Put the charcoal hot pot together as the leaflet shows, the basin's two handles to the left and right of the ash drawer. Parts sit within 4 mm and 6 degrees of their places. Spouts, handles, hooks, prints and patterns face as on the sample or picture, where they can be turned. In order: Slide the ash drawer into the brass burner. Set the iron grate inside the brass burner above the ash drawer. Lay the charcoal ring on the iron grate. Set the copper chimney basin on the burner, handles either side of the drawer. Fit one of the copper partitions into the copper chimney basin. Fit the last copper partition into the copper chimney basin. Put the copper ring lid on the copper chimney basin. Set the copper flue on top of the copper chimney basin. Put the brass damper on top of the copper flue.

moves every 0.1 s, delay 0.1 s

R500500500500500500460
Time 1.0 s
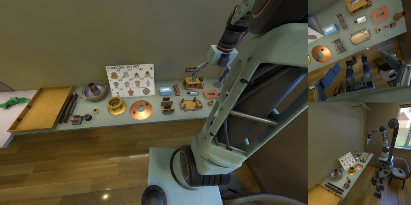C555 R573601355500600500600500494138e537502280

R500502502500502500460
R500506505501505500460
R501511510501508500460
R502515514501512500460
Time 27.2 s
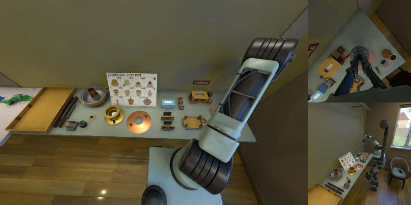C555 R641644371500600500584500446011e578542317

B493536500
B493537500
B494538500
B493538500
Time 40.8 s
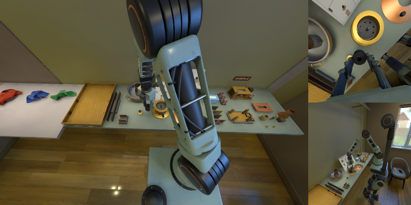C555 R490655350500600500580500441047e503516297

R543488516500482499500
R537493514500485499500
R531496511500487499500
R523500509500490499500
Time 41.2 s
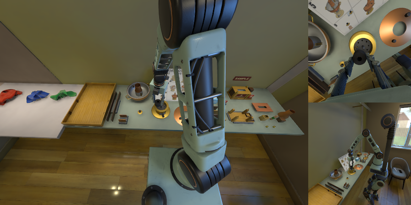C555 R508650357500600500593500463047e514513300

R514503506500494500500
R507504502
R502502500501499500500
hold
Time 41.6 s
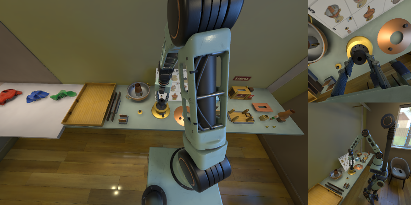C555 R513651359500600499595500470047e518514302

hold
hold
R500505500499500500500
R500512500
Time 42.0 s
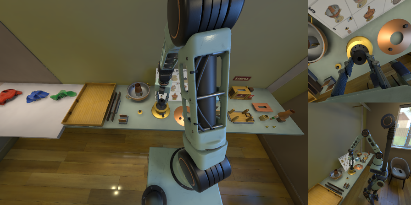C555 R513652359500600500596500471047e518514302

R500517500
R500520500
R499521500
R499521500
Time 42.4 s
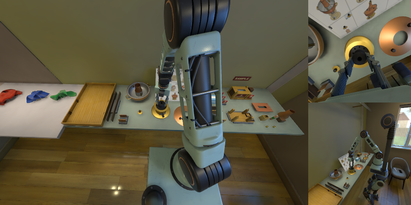C555 R513660359500600499596500470047e517517307

R500516500
R500510500
R500504500
hold
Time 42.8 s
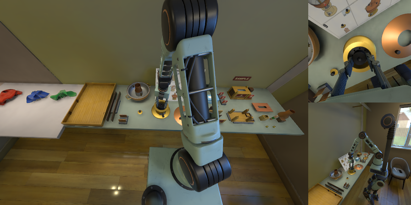C555 R513665359500600499596500471047e516521312

hold
R500502500500500500510
R500502500500500500509
hold
hold
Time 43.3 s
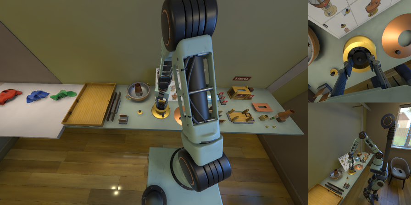C555 R513666359500600499596500471056e516522312

R500495500
R500487500
R499480500500500500523
R498477502
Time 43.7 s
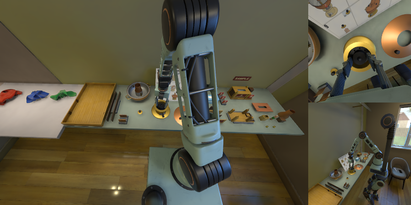C555 R513664359500600499596500471056e516520310

R492480508500498500500
R482483515500496500500
R473487523500494500500
R467489530499492500500
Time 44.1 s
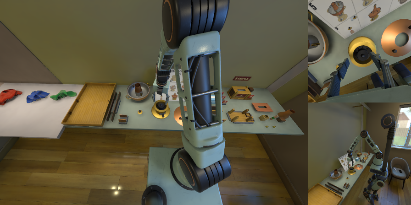C555 R509655362500600500596500473080e515517306

R463489534500492500500
R460489536500491500500
R460490535500491500500
R461490536501491500500
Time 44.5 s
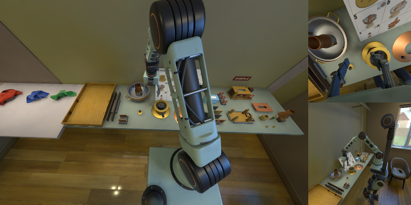C555 R493649377500600499599499486080e509523312

R460490536501491501500
R460491535501491501500
R464493533501492500500
R468494529501493500500
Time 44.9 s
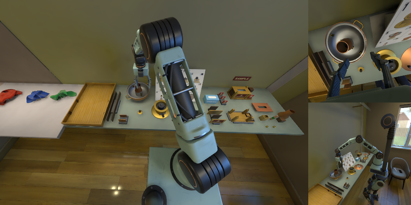C555 R476645392501600499600499499080e503535319

R476496522501494501500
R484497516501496501500
R491498509501498501500
hold
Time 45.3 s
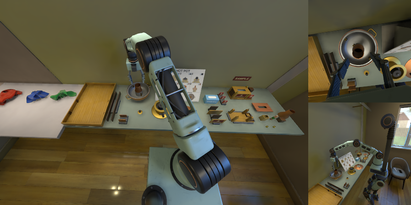C555 R465643402501600499600499508080e498546326

hold
hold
R500506501
R501513501
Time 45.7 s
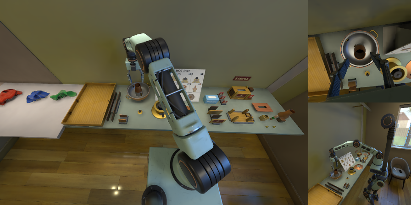C555 R464643403500600500600500509080e498547326

R501520500
R501523500
R500522500
R500518500
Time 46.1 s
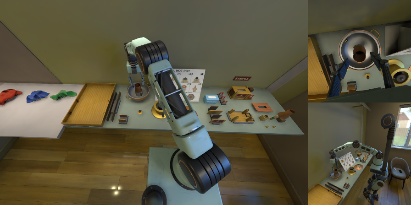C555 R464651403500600500600500509080e497550328

R500513500
R500510500
R500505500
hold
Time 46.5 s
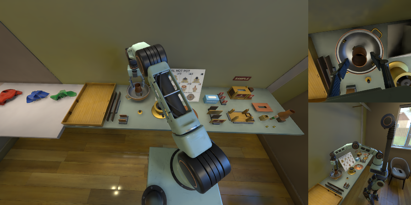C555 R465657403500600499600500509080e497553329

hold
R500500500501500500460
R500500500501500500460
R500500500500500500460
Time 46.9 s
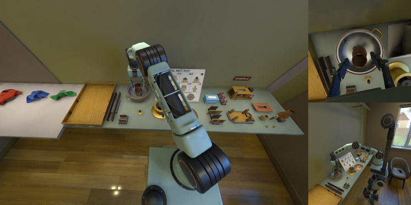C555 R465658403500600500600500509079e497553328

R500500500499500500460
R500500500500500500460
R500500500500500500490
R500500500500500500490
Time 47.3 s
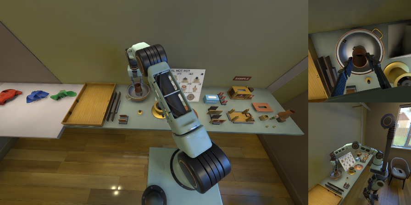C555 R464658403500600500600500509049e497553328

R500500500500500500490
R500499500
R500492500
R500482500
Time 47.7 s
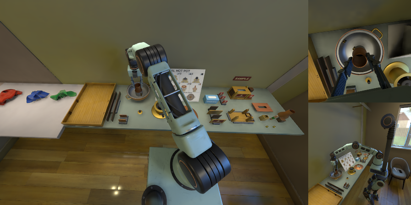C555 R465658403500600500600500509049e497553329

R500465500
R500453500
R501444498
R504444494500501500500
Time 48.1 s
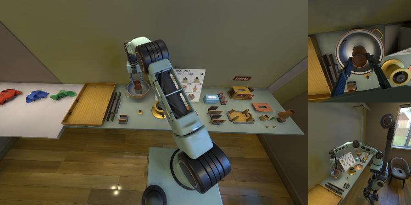C555 R465644402500600500600500509049e499545325

R511450486501503500500e506466480
R519462475501505500500e509459474
R525476467500507500500e513459471
R530488463499508500500
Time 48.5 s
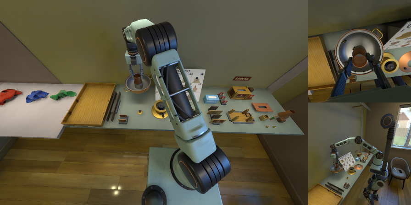C555 R471626395500600501600500503049e503528314

R534497461499509500500
R537500460499510499500
R539501461499510499500
R541502463499510500500
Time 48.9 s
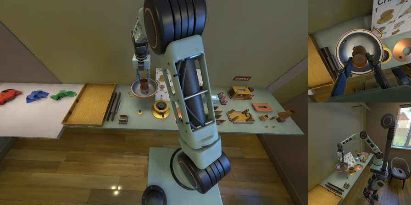C555 R486627378500600501599500489049e511515301

R542501466499511500500
R542501470499511499500
R538501476499510499500
R533500481499509500500
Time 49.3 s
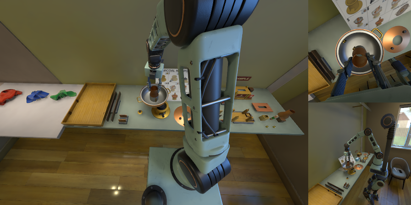C555 R502629365500600501597501474049e517509293

R525499488499506500500
R515498493499504499500
R507497497
hold
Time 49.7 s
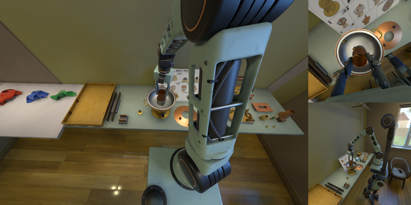C555 R513630359500600500593500464049e521507289

hold
R500502499
R500508499
R500510499500500501500
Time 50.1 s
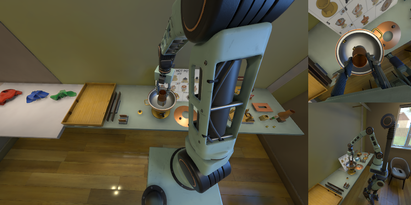C555 R513631359500600500593500464049e521507290

R500509500
R501508499
R500507500
R500505500
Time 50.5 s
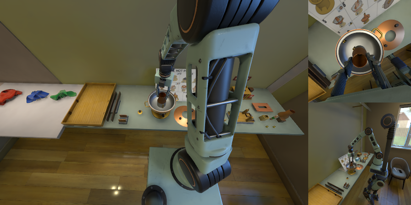C555 R513637359499600500593501464049e520508293

R500504499
R500500499
hold
hold
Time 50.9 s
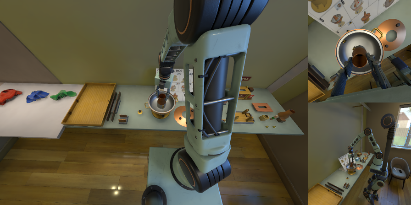C555 R513640359500600500593500464049e519509295

R500501500500500500524
hold
hold
R500500499
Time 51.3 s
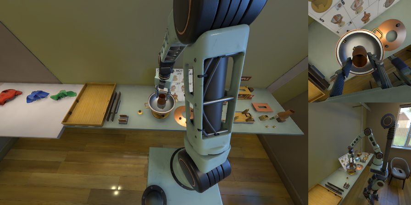C555 R513640359500600500593500464067e519510295

hold
hold
R500496500
R500488500
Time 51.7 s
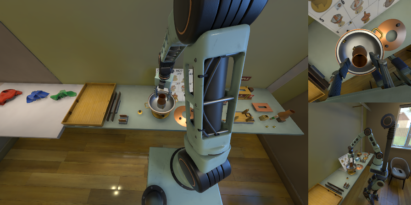C555 R513640359500600500593500464073e519510295

R500479500500499500500
R499473500
R496476500500497500460
R492486501500494500460
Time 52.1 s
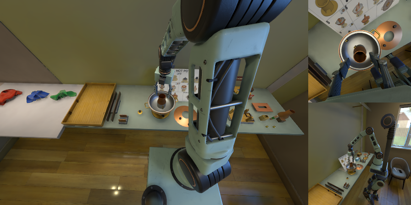C555 R513631359500600500594500465073e521507291

R486494502500490500460
R482499503500486500460
R478500503500483500500
R476500504500482500500
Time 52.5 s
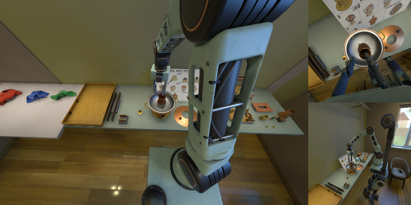C555 R506628360500600500598500482032e520506289

R476500504500482500500
R475501504500482500500
R475503504500481500500
R475506504500481500500
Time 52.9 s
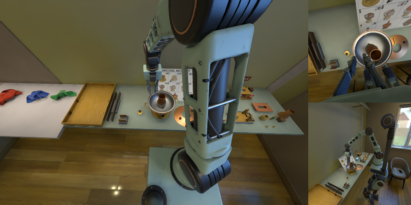C555 R495629362500600500599500510025e518508292

R476509503500482500500
R475511504500482500500
R475512504500481500500
R476514504500481501500
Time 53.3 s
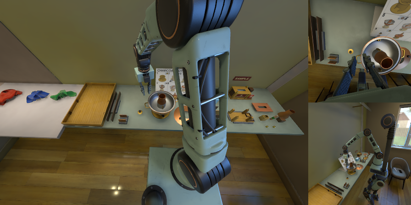C555 R485633363500600500593500538025e514512297

R475515504500482501500
R476516504501482500500e486511511
R475515504501481500500
R475515503500481500500
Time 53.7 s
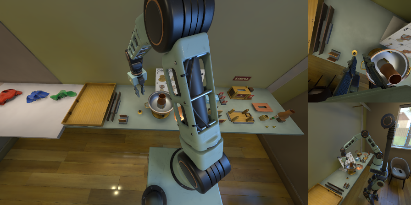C555 R474640365500600500578500563025e509517302

R476515504500482501500
R475515504500482501500
R475515504500482500500
R475516503501481500500
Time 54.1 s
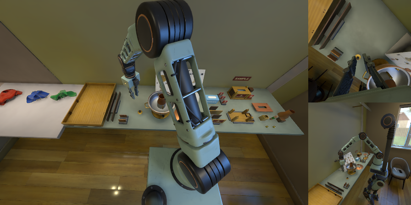C555 R463646367500600499557501582025e504523308

R475516503501481501500
R476515504500481501500
R476515504500482500500
R476515504501482500500
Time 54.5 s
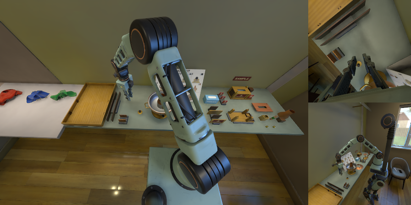C555 R452653368500600499532501595025e499530314

R477514503501483501500
R481512503500486501500
R485509502500489500500
R490506502500492500500
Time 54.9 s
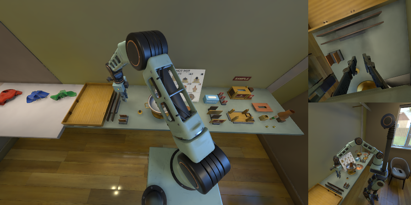C555 R442659370500600499507501600025e493540318

R494504501
hold
hold
hold
R500500493
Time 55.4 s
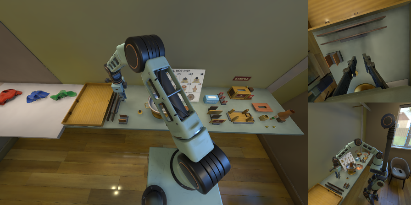C555 R441660370500600499503501600026e493541319

R500500485
R499499475
R499499469
R499500462
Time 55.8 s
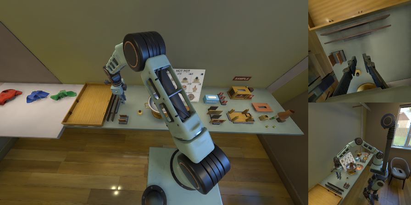C555 R441660364500600500504500600025e493538316

R499500459
R499502462500500500500
R499506469
R499515480
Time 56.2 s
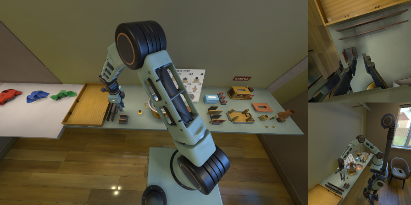C555 R440661347500600500504500600025e492530309

R499523489
R500525496
R500521500
R500515501
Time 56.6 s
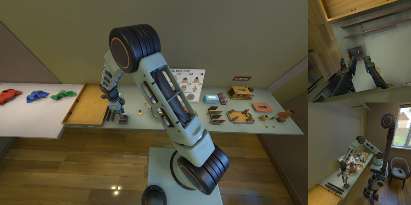C555 R440669341500600500504500600025e488533308

R500511500
R500506500
hold
hold
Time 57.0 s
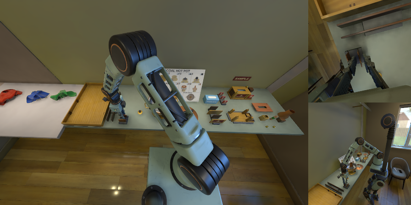C555 R440674341500600500504500600026e486536310

hold
R500500500500500500475
hold
hold
hold
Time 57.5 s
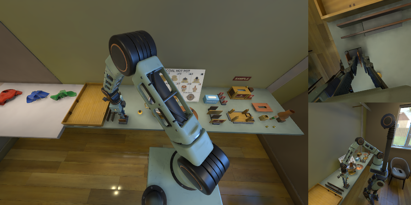C555 R440674342500600500504500600013e486536310

hold
hold
hold
hold
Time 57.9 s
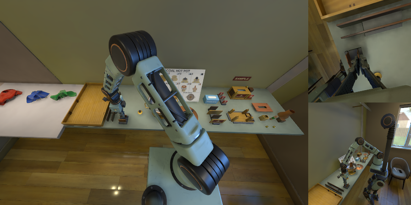C555 R440674342500600500504500600002e486536310

R500495500
R500487500
R500476500
R500467500
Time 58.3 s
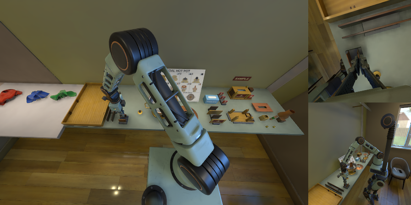C555 R440670341500600500504500600002e487534309

R503466500500502500500
R508473500500504500500
R515481500500507500500
R524484500500511499500
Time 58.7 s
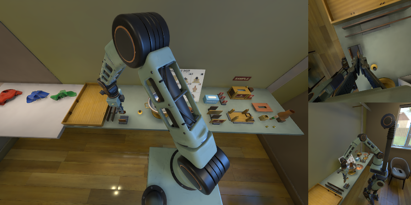C555 R442657342499600500508500600002e493526305

R532484500499515499500
R537483500499518500500
R539482500500518500500
R540481500500519499500
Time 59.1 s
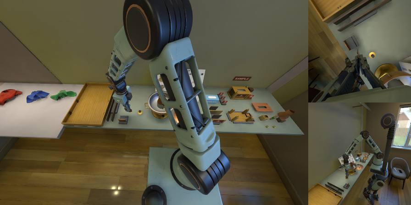C555 R456650341499600500531500595002e501518300

R540482500499519499500
R540482501499519500500
R540481501500519500500
R540481500500519499500
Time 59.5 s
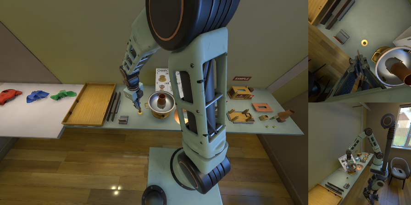C555 R476641342499600500560500580002e513509291

R540482500500519499500
R540482500499519499500
R539482500499519499500
R539481500500519500500
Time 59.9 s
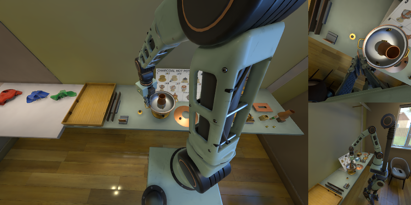C555 R491634342500600500578500562002e520505284

R539482500500519500500
R539482500500518499500
R534484501500516499500
R528487500499513499500
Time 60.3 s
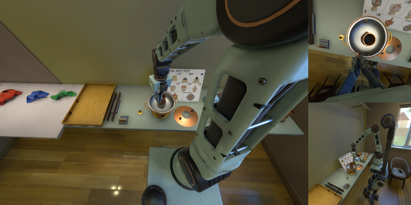C555 R508626342500600501593500538002e527501276

R521497500499510499500
R515509501500507499500
R509520500500504500500
R504528500500502500500
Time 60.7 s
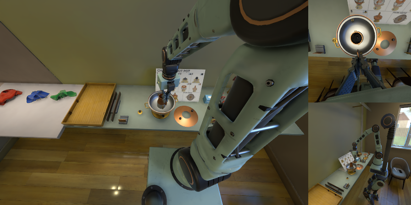C555 R517627342500600500597500525002e529501274

R500528500
R499522500
R500512500
R500504500
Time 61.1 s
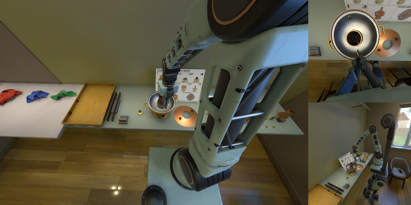C555 R517638342500600500597500524002e527503283

hold
hold
hold
R500505503501500500500
R499510506e494504508
